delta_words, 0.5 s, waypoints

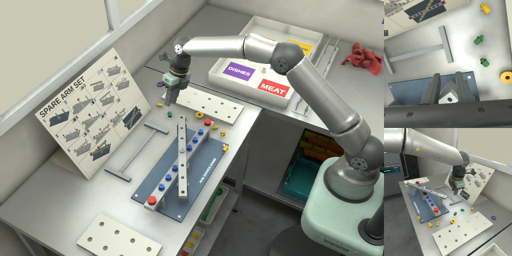R -77 949 1026, -24 95 -20, 60 30 74, 25. Camera 1089, 0 73 68, 100 0 0

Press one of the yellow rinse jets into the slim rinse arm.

R left 26 down 75 away 97 tipaway 19 ccw 28 tipleft 11
